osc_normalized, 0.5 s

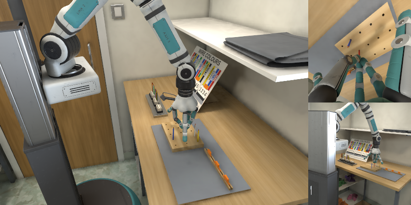R 461 -272 97, 0 0 -100, 97 -25 0, 2, tips 0 -9 148, 113 -37 129, 5 6 150, -6 8 151, -113 -36 129. Base. Camera 23 -912 630, 37 80 -48, 90 -44 -4

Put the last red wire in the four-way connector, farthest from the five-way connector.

[0.009, 0.378, 0.268, -0.002, -0.004, 0.104, 1.00, 0.000, 0.015, -0.023, -0.055, 0.017, 0.048, -0.003, -0.005, -0.023, 0.009, -0.010, -0.035, 0.061, 0.021, 0.050, 0.000, 0.000, 0.000]
